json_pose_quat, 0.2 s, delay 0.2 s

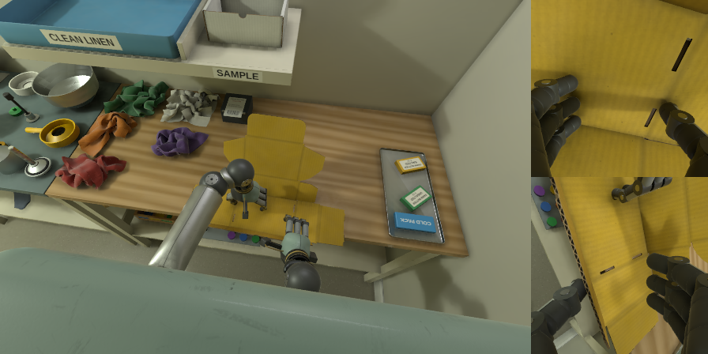R 365 -29 86, 69 12 -72, 73 -19 66, 58, tips 0 -41 145, 23 35 146, 0 35 147, -23 35 147. L 477 125 22, 10 -2 -99, -12 99 -3, 80, tips 0 50 145, 23 -48 147, 0 -48 147, -23 -48 147. Base. Head 8 59. Camera 114 10 814, 51 8 -85, 15 -99 0
{"right": {"position": [0.365, -0.029, 0.086], "rotation": [0.193, 0.700, 0.607, 0.322], "gripper": 0.058, "thumb": [0.000, -0.041, 0.145], "index": [0.023, 0.035, 0.146], "middle": [0.000, 0.035, 0.147], "ring": [-0.023, 0.035, 0.147]}, "left": {"position": [0.477, 0.125, 0.022], "rotation": [0.050, -0.061, 0.997, -0.012], "gripper": 0.080, "thumb": [0.000, 0.050, 0.145], "index": [0.023, -0.048, 0.147], "middle": [0.000, -0.048, 0.147], "ring": [-0.023, -0.048, 0.147]}, "base": [0.000, 0.000, 0.000], "head": [0.147, 1.028]}

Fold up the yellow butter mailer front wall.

{"right": {"position": [0.428, -0.031, 0.089], "rotation": [0.194, 0.701, 0.605, 0.323], "gripper": 0.040, "thumb": [0.000, -0.032, 0.145], "middle": [0.000, 0.035, 0.146], "ring": [-0.023, 0.036, 0.147]}, "left": {"position": [0.475, 0.125, 0.007], "rotation": [0.053, -0.062, 0.997, 0.002], "gripper": 0.078, "thumb": [0.000, 0.048, 0.146], "index": [0.023, -0.047, 0.150], "middle": [0.000, -0.047, 0.147], "ring": [-0.023, -0.047, 0.147]}}
